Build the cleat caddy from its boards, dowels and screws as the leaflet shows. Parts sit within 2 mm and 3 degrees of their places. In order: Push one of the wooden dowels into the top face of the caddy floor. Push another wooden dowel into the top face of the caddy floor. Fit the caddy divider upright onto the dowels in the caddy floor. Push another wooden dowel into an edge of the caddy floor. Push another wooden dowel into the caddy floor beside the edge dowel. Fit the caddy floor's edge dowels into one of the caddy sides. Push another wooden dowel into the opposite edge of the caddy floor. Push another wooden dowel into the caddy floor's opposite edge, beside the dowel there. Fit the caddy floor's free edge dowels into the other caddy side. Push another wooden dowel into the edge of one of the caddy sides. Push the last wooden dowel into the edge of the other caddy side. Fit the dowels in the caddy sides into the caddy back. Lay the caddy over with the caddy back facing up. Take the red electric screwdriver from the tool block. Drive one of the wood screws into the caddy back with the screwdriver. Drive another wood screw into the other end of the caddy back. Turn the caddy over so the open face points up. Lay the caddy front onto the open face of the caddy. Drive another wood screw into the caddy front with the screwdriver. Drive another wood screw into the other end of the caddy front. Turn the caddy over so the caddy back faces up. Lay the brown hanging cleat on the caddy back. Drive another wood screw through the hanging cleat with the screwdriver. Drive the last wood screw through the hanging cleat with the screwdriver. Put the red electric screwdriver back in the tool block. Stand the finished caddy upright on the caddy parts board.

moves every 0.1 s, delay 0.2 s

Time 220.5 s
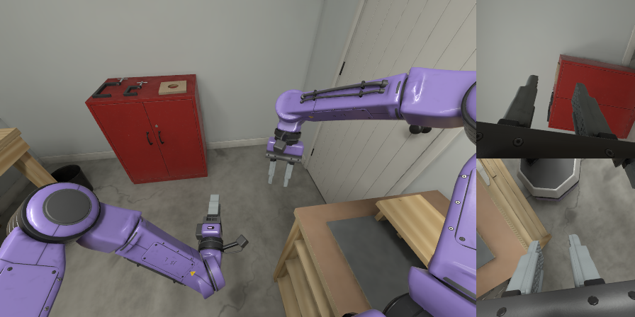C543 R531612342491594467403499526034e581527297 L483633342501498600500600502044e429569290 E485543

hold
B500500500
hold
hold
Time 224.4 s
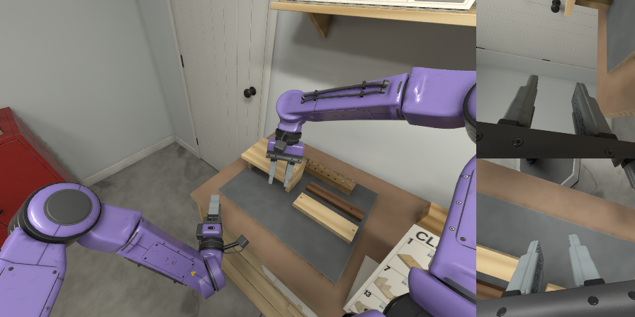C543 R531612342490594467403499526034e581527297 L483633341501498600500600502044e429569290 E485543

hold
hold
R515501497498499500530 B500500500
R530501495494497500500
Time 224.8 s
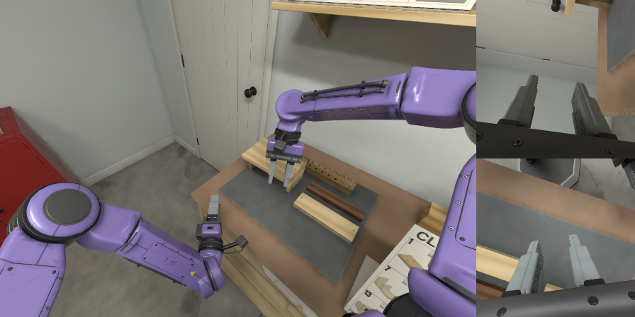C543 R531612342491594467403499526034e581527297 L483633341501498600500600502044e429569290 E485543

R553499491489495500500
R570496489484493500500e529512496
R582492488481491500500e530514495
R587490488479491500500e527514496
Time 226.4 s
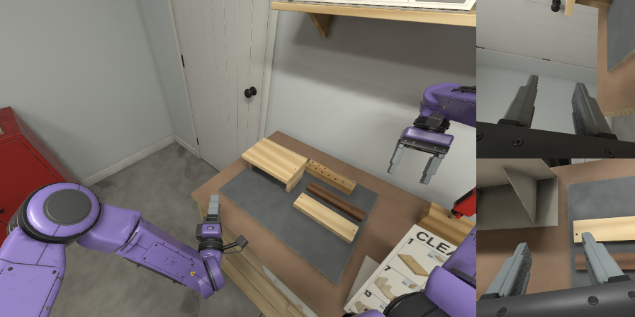C543 R624600336465580451428511569064e606540290 L483633341501498600500600502044e429569290 E485543

R575497501507552474500
R571497499506552474500
R568497497505553474500e502496492
R566497495505554474500e499492494
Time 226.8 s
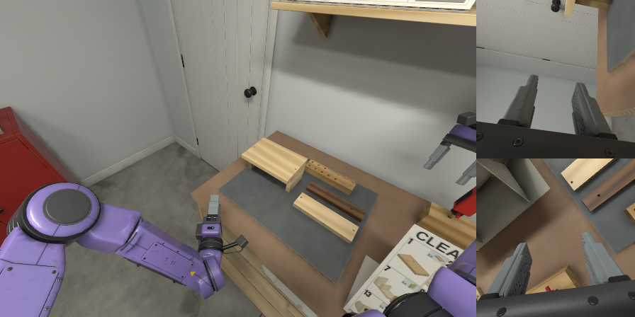C543 R648599337467592477481518597064e610542287 L483633341501498600500600502044e429569290 E485543

R564496493505554475500e494490498
R562497491505553476500e494492500
R556502491504546479500
R548509493503536483500
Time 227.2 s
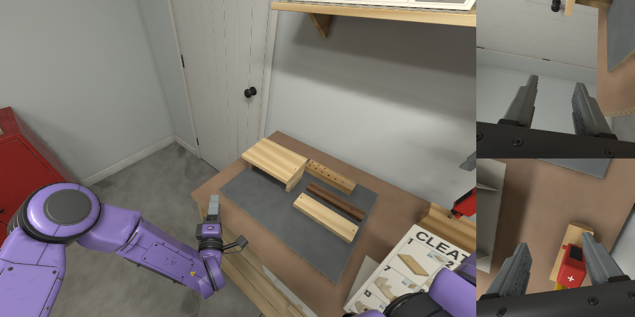C543 R668599334484599495541511590064e610541286 L483633341501498600500600502044e429569290 E485543

R533519495502523489500
R519526498
R508521500
R502513500
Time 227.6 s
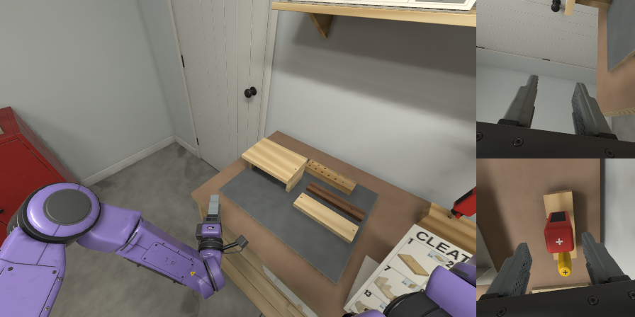C543 R680603332498600501568501573064e610543287 L483633341501498600500600502044e429569290 E485543

hold
R499500500500500499500
hold
hold
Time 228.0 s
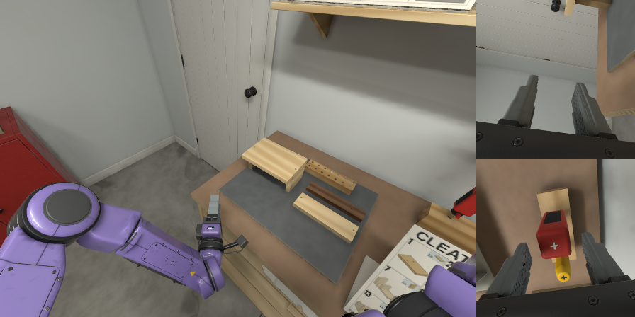C543 R681607332499600501569500572064e611543287 L483633341501498600500600502044e429569290 E485543

R500497499500500499500
R500497498500499498500
R500506498
R500518499
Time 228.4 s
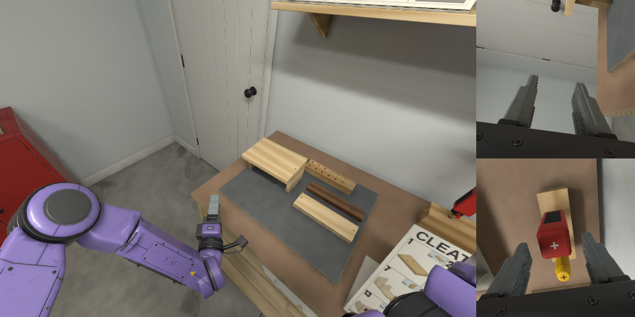C543 R680606332500600501569500572064e610542287 L483633341501498600500600502044e429569290 E485543

R500528500
R500533501
R500535500
R500534500501500500500
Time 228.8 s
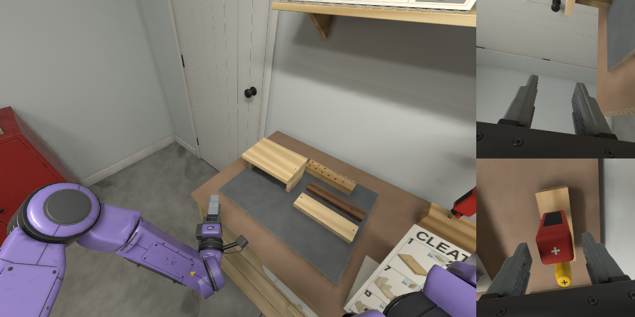C543 R681613332501600500569499573064e610543288 L483633341501498600500600502044e429569290 E485543

R500533500
R500533500
R500527500
R500520500
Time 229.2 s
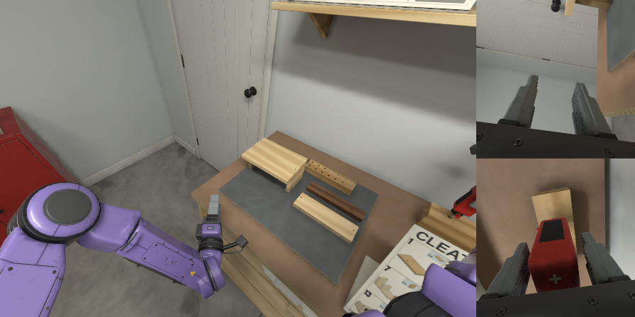C543 R681624332501600501569499573064e611547289 L483633341501498600500600502044e429569290 E485543

hold
hold
R499501499
hold
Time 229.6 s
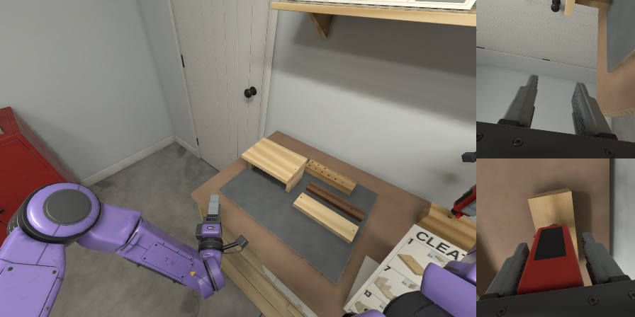C543 R681629332501600501569498573064e612548290 L483633341501498600500600502044e429569290 E485543

hold
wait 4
R500500501
hold
hold
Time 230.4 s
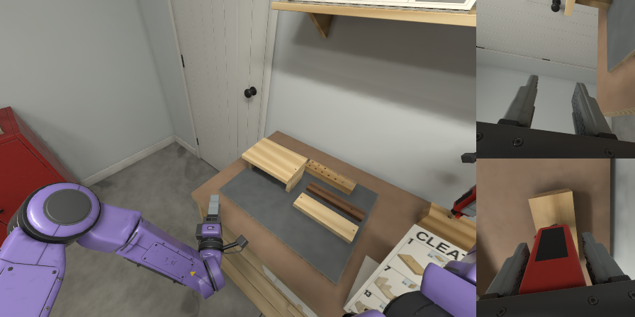C543 R681629332501600501569498573064e612548290 L483633341501498600500600502044e429569290 E485543

hold
hold
R499499500500500500460
R499499500500500500460
R499499500500500500460
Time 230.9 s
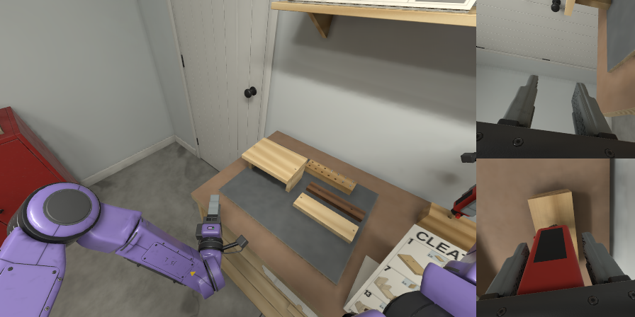C543 R681629332501600501569498573064e612549290 L483633341501498600500600502044e429569290 E485543

R500499500500500500490
R500499500500500500490
R500499500500500500490
hold
hold
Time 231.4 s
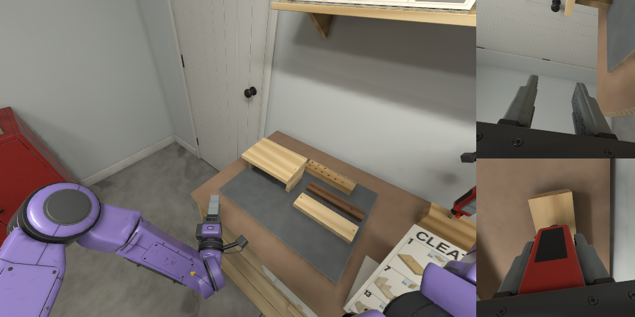C543 R680629332501600501569499573046e612549290 L483633341501498600500600502044e429569290 E485543

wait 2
R499486500
R499471500
R499451500
R499439499
R499433499
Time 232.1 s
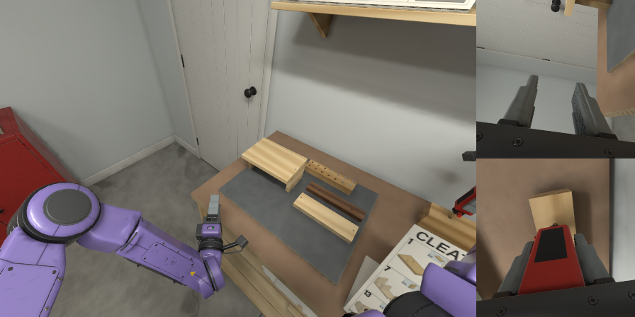C543 R680625332501600501569499573046e610546289 L482633341501498600500600502044e428569290 E485543

R500437499
R500447499
R500460499
R500474500
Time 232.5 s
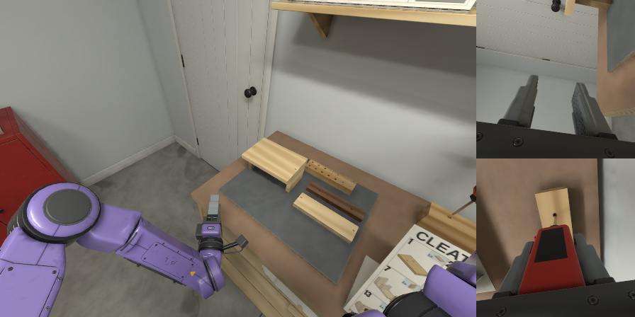C543 R680605332501600501569498573046e609541287 L483633341501498600500600502044e429569290 E485543

hold
hold
hold
hold
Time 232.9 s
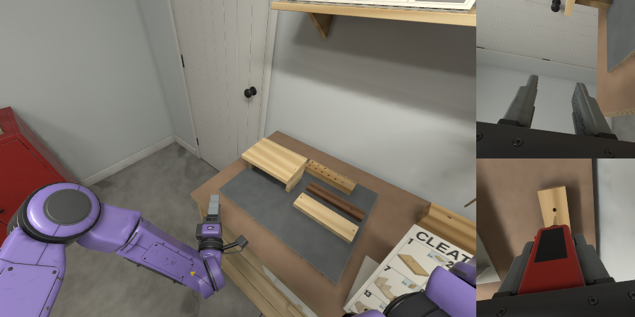C543 R680597332501600501569499573046e609540286 L483633341501498600500600502044e429569290 E485543

B500500501
B500500507
B500500520
R498498500 B500500535
R497497501 L497500500 B500500549
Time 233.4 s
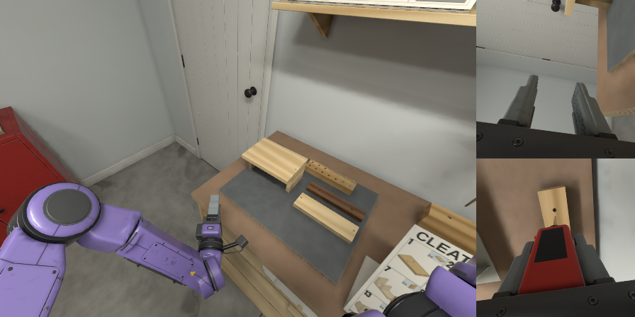C543 R680598332501600501569499573046e608540287 L482633341501498600500600502044e427569289 E485543

R496497502 B500500560
L497500500 B500500569
R498498501 L498500499 B500500574
R498498500 L498500499 B500500577
